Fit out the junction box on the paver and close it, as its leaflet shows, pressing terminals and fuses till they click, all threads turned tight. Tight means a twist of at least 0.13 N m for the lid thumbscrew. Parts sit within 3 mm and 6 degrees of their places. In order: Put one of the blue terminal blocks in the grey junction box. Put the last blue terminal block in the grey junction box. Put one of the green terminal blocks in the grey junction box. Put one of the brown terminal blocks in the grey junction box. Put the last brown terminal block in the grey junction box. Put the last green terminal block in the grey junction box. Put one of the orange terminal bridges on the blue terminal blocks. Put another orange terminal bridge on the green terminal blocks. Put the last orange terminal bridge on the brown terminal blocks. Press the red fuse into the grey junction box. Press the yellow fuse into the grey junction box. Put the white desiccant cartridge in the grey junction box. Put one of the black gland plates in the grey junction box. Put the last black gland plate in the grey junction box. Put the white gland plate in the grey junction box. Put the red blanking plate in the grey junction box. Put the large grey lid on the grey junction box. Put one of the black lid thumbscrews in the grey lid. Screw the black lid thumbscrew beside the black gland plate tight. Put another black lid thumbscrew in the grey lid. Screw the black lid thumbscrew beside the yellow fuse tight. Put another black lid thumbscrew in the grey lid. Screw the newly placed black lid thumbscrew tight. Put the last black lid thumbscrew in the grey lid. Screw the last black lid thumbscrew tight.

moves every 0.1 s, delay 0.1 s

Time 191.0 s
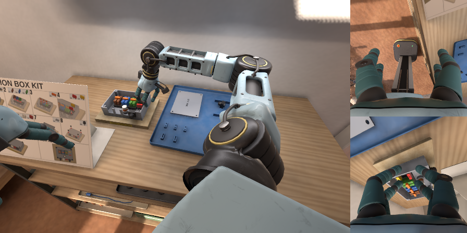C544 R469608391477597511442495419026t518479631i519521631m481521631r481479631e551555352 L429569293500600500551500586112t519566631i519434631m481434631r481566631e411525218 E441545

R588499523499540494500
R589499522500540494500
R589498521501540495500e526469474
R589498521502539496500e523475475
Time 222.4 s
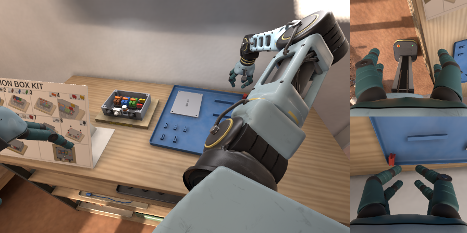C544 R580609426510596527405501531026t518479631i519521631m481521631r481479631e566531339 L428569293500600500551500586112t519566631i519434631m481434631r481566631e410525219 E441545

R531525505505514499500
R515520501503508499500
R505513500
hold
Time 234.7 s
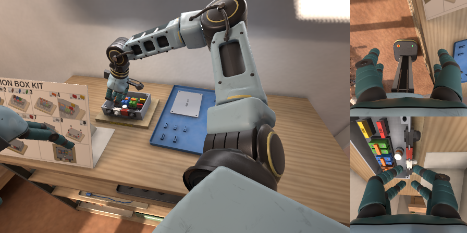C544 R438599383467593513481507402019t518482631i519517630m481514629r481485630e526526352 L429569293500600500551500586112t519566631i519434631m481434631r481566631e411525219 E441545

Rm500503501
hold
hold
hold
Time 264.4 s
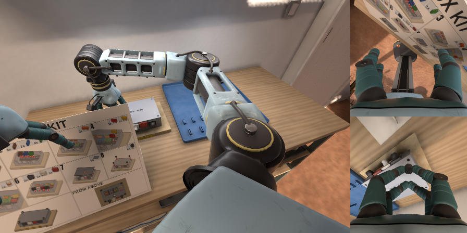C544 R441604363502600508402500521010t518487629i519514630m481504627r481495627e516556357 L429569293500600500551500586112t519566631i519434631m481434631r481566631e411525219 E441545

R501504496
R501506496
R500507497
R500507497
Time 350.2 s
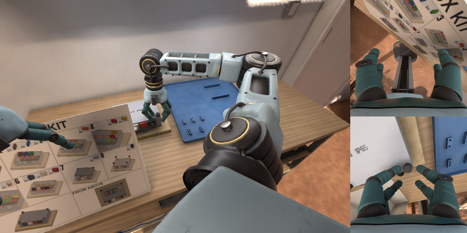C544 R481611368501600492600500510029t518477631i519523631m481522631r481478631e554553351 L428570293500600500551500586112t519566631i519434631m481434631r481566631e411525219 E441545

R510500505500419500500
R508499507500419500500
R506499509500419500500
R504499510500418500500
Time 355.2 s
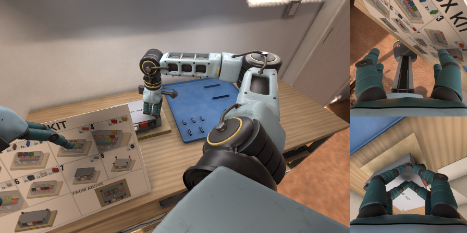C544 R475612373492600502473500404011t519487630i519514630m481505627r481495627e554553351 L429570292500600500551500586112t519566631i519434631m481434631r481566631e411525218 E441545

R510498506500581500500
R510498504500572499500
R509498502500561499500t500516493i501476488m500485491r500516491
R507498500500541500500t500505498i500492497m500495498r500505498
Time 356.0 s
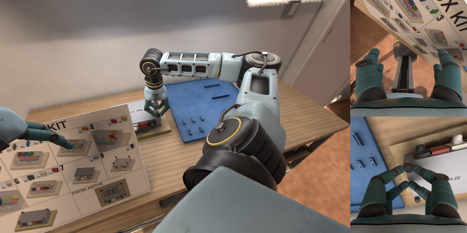C544 R479611377499600508400500490017t519484631i519517631m481508628r481492628e554553351 L428570292500600500551500586112t519566631i519434631m481434631r481566631e411525218 E441545

Rm500503500r500496500
Rt500499500m500506502r500494502
R500500499500497500500t500496500i500503500m500510503r500490503
R498499498500483500500i500503500m500510503r500490503
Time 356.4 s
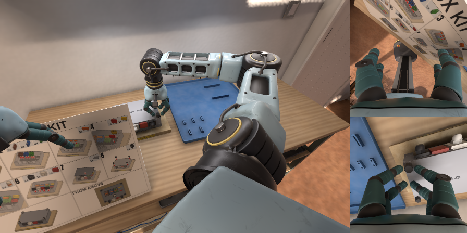C544 R479611377499600508400500491021t519482631i519519631m481511628r481489628e554553351 L428570293500600500551500586112t519566631i519434631m481434631r481566631e411525219 E441545

R495499497500466500500m500508502r500492502
R493499495500446500500m500505501r500495501
R491499493500433500500i500501500
R492499491501424500500
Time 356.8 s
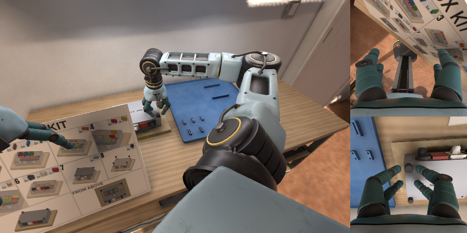C544 R478611377497600507407500464027t519478631i519522631m481520631r481479631e554553351 L428570293500600500551500586112t519566631i519434631m481434631r481566631e411525219 E441545

R493499489501421500500m500501500
R495499488501419500500r500499500
R497498487500418500500
R500498486500418500500
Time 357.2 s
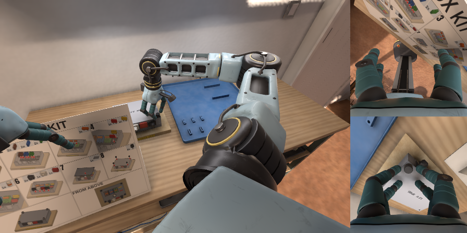C544 R476611374493600503462500407028t519478631i519522631m481522631r481478631e554553351 L428570293500600500551500586112t519566631i519434631m481434631r481566631e411525219 E441545

R502499487500418501500
R505499487500419501500
R508499489500419500500
R510499490500418500500
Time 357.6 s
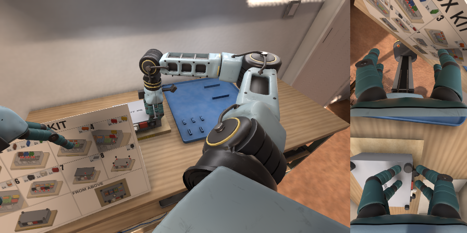C544 R476611370493600496546500411028t519478631i519522631m481522631r481477631e554553351 L428570293500600500551500586112t519566631i519434631m481434631r481566631e411525219 E441545

R511499492500418500500
R512499495500418500500
R513499498500418500500
R513499501500418500500
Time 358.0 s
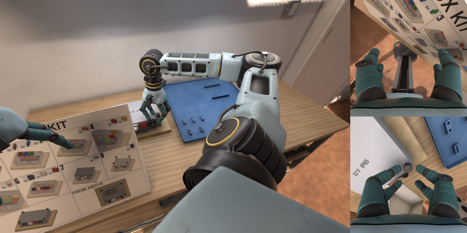C544 R479611368498600492598500478028t519478631i519522631m481522631r481477631e554553351 L428570293500600500551500586112t519566631i519434631m481434631r481566631e411525219 E441545

R512499503500418500500
R511499505500419500500
R509499507500419500500
R507499509500419500500
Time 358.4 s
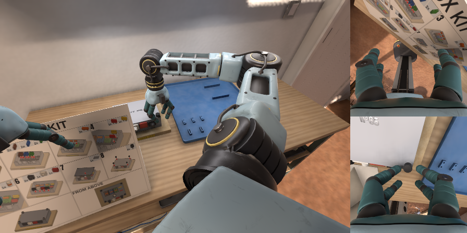C544 R483611369506600494573500568028t519478631i519522631m481522631r481477631e554553351 L428570293500600500551500586112t519566631i519434631m481434631r481566631e411525219 E441545

R505499510500418500500
R502499510500418500500
R500499510500418500500
R497499510500418500500
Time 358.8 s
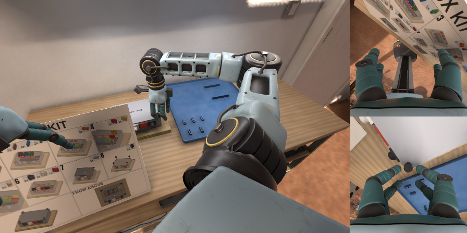C544 R485611372508600499506500600028t519478631i519522631m481522631r481477631e554553351 L428570293500600500551500586112t519566631i519434631m481434631r481566631e411525219 E441545

R495499509501420500500i500499500r500501500
R493499508501428500500t500505499i500492498m500492498r500509498
R494499505501440500500t500500501i500499500m500499500r500501500
R495499503500459500500t500507498i500489497m500489497r500511497
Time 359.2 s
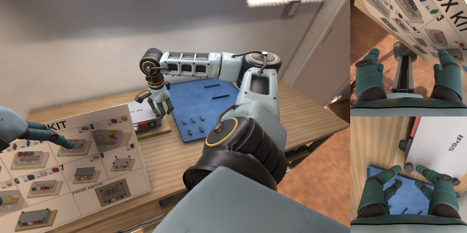C544 R483611376505600506424500565023t519480630i519519630m481520630r481481630e554553351 L428570293500600500551500586112t519566631i519434631m481434631r481566631e411525219 E441545

Rt500499501i500502501m500502501r500498501
hold
hold
hold
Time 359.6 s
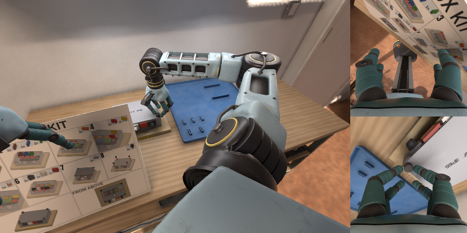C544 R482611377504600507409500542022t519480631i519519631m481519630r481482631e553553352 L428570293500600500551500586112t519566631i519434631m481434631r481566631e411525219 E441545

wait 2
Rt500501500i500499500m500499500r500501500
hold
Rt500506500i500495500m500495500r500505500
R501500498r500505500
Rt500506500i500495500m500496500r500505500
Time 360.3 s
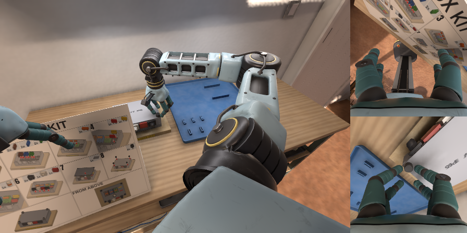C544 R482611377504600507409500542017t519484631i519517631m481517631r481483631e553553352 L428570293500600500551500586112t519566631i519434631m481434631r481566631e411525219 E441545

Rt500502500i500495500m500495500r500505500
Rt500506498i500491497m500492498r500509497
Rt500517492i500475487m500477488r500523488
R501499498500509500500t500525486i500464477m500468479r500533478
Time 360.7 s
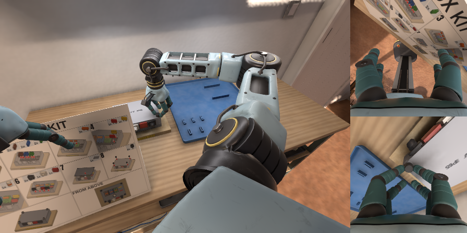C544 R482611377504600507409500542014t519486631i519516631m481511630r481490630e554553352 L428570293500600500551500586112t519566631i519434631m481434631r481566631e411525219 E441545

R504499496500525500500t500521489i500469481m500477485r500523485
R506498494500544500500t500520491i500470484m500481489r500519489
R507498491501561500500t500519491i500471484
R507498489500572500500r500518489
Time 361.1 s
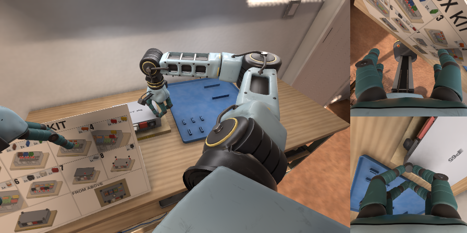C544 R483611376505600506424500565011t519487630i519514631m481506627r481495627e554553351 L428570292500600500551500586112t519566631i519434631m481434631r481566631e411525218 E441545

R505499488500578500500i500472485m500482490r500518490
R503499487500581500500t500518491m500483490r500517490
R501498486500582500500t500518492i500473486m500483491
R498498487500582500500m500484491r500516491
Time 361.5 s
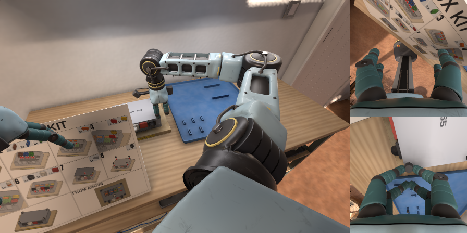C544 R484611372508600500506500600011t518487630i519514631m481506627r481495627e554553351 L428570292500600500551500586112t519566631i519434631m481434631r481566631e411525219 E441545

R496498488500582500500t500517492
R493499489500582500500i500474487
R492499491500582500500r500515491
R490499493500582500500
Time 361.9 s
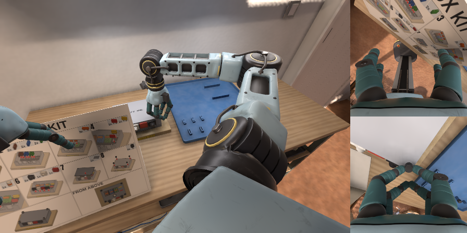C544 R483612369505600494580500560011t518487631i519514631m481506628r481495627e554553352 L428570293500600500551500586112t519566631i519434631m481434631r481566631e411525219 E441545

R489498495500582500500t500517493i500475488m500485492r500515492
R489498498500582500500
R489499501500582500500
R490499503500582500500
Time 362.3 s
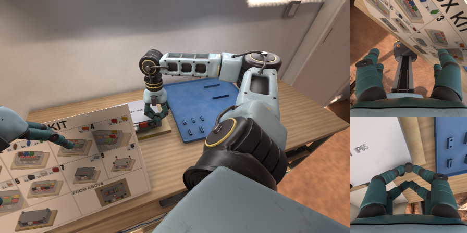C544 R479611368499600492599500489011t518486631i519514631m481506628r481495628e554553351 L429570293500600500551500586112t519566631i519434631m481434631r481566631e411525219 E441545

R491499505500582500500t501516493i500477489m500486493r500514493
R493499507500582500500m500487493r500513493
R495499509500582500500i499478489r500512493
R497499510500582500500t500515494i499479490m500488494r500512494
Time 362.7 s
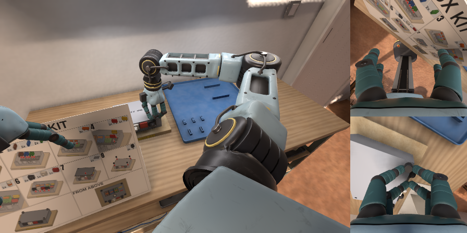C544 R476612370493600496547500412012t519486631i519514631m481506628r481495628e554553351 L429570292500600500551500586112t519566631i519434631m481434631r481566631e411525218 E441545

R500499511500582500500i499479490
R503499510500583500500i499479490r500511494
R505499510500583500500i499479490
R508499509500582500500
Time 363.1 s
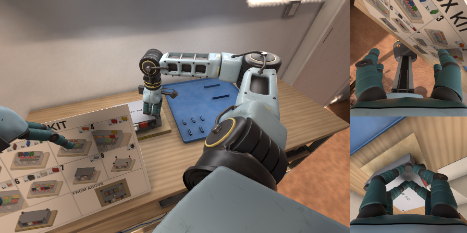C544 R476612374492600503462500407012t518486631i519514631m481506628r481495628e554553351 L429570292500600500551500586112t519566631i519434631m481434631r481566631e411525218 E441545

R510499507500582500500
R511499505500577500500t501514494i499480490m500489494
R510499503500568499500
R508499501500551499500t500507497i500489496m500495497r500505497
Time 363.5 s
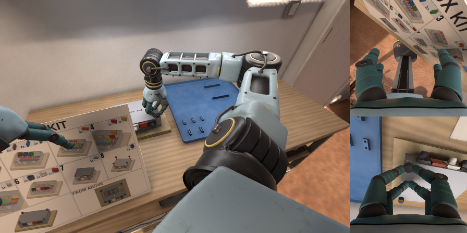C544 R478612377497600507406499465012t518486631i519514631m481506628r481495628e554553351 L429570292500600500551500586112t519566631i519434631m481434631r481566631e411525218 E441545

R505498499500531499500t499500500i500499500m500499500r500499500
R503498498t500498500i500502500m500502500r500498500
Rt500496500i500504500m500504500r500496500
Rt500495500i500504499m500505500r500496500
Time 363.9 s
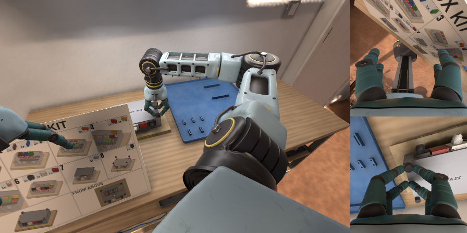C544 R479611377499600508400500490016t518484631i519517631m481508628r481493628e553554352 L428570292500600500551500586112t519566631i519434631m481434631r481566631e411525218 E441545

hold
Rt500498500i500501500m500506502r500493502
Rm500506502r500493502
R499500498501491500500t501497500i500503500m500509502r500490502
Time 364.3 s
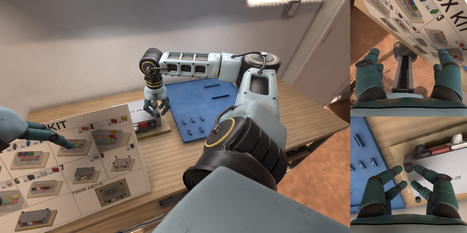C544 R479611377500600508400500491023t518480631i519519631m481513629r481488629e553554352 L428570293500600500551500586112t519566631i519434631m481434631r481566631e411525219 E441545

R497499498501476500500i500503500m500508502r500491502
R494499496500457500500m500506501
R493499495500441500500
R492499492500431500500
